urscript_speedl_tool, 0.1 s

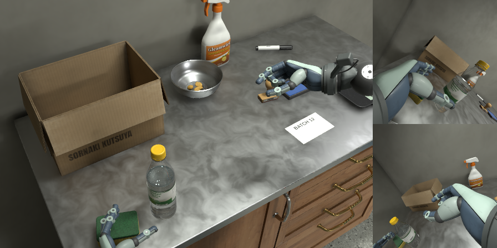R 160 514 654, -89 29 -34, -36 -1 93, 17, tips 12 19 105, 12 60 106, 5 36 63, -8 34 55. L -122 702 450, 52 0 86, 86 -1 -52, 81, tips 13 10 103, 18 -89 104, 3 -89 105, -11 -90 102. Camera 806, -1 69 72, 100 2 0

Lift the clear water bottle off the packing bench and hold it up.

speedl(in_tool([0.009, 0.003, 0.000, 0.00, 0.00, 0.00]), a=5) # right
rq_move(170) # right
set_thumb([0.000, -0.034, 0.000]) # right
set_index([0.001, 0.034, 0.002]) # right
set_middle([0.000, 0.000, 0.000]) # right
set_ring([0.000, 0.000, 0.000]) # right
speedl(in_tool([0.020, -0.004, 0.148, 0.00, 0.00, 0.00]), a=5) # left
rq_move(0) # left
set_thumb([0.000, 0.000, 0.000]) # left
set_index([0.000, 0.000, 0.000]) # left
set_middle([0.000, 0.000, 0.000]) # left
set_ring([0.000, 0.000, 0.000]) # left
